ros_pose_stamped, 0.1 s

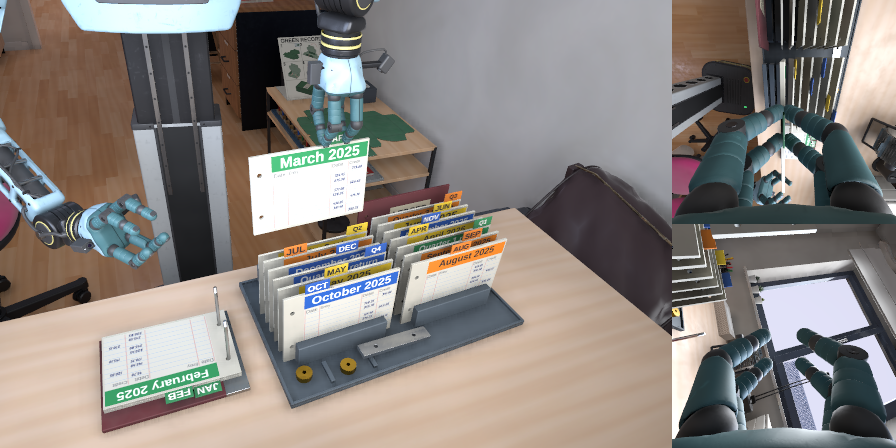R 471 -33 968, 63 72 30, -11 -30 95, 26, tips 19 -21 131, 19 21 131, -19 21 131, -19 -21 131. L 412 271 1084, 1 0 -100, 98 18 1, 0, tips 19 5 130, 19 -6 131, -19 -6 131, -19 6 131. Base. Camera 1111 73 1438, -77 23 -59, 25 97 6
right_pose: {position: {x: 0.4710, y: -0.0326, z: 0.9677}, orientation: {x: 0.241, y: 0.541, z: 0.769, w: 0.241}}
right_gripper: {position: 0.0258}
right_thumb: {thumb_x: 0.0186, thumb_y: -0.0210, thumb_z: 0.1309}
right_index: {index_x: 0.0186, index_y: 0.0210, index_z: 0.1310}
right_middle: {middle_x: -0.0186, middle_y: 0.0207, middle_z: 0.1311}
right_ring: {ring_x: -0.0186, ring_y: -0.0210, ring_z: 0.1307}
left_pose: {position: {x: 0.4119, y: 0.2709, z: 1.0839}, orientation: {x: 0.642, y: 0.767, z: 0.001, w: 0.005}}
left_gripper: {position: 0.0000}
left_thumb: {thumb_x: 0.0186, thumb_y: 0.0053, thumb_z: 0.1299}
left_index: {index_x: 0.0186, index_y: -0.0060, index_z: 0.1305}
left_middle: {middle_x: -0.0186, middle_y: -0.0056, middle_z: 0.1307}
left_ring: {ring_x: -0.0186, ring_y: 0.0057, ring_z: 0.1305}
base: {forward: 0.0000, left: 0.0000, turn_left: 0.000}

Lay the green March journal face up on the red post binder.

right_pose: {position: {x: 0.4805, y: -0.0090, z: 1.0133}, orientation: {x: 0.152, y: 0.515, z: 0.835, w: 0.119}}
right_gripper: {position: 0.0257}
right_thumb: {thumb_x: 0.0186, thumb_y: -0.0206, thumb_z: 0.1309}
right_index: {index_x: 0.0186, index_y: 0.0211, index_z: 0.1310}
right_middle: {middle_x: -0.0186, middle_y: 0.0208, middle_z: 0.1311}
right_ring: {ring_x: -0.0186, ring_y: -0.0211, ring_z: 0.1306}
left_pose: {position: {x: 0.4216, y: 0.2633, z: 1.1244}, orientation: {x: 0.696, y: 0.716, z: -0.034, w: 0.035}}
left_thumb: {thumb_x: 0.0186, thumb_y: -0.0180, thumb_z: 0.1148}
left_index: {index_x: 0.0186, index_y: 0.0291, index_z: 0.1032}
left_middle: {middle_x: -0.0186, middle_y: 0.0297, middle_z: 0.1032}
left_ring: {ring_x: -0.0186, ring_y: -0.0284, ring_z: 0.1033}
base: {forward: -0.0001, left: 0.0000, turn_left: 0.000}
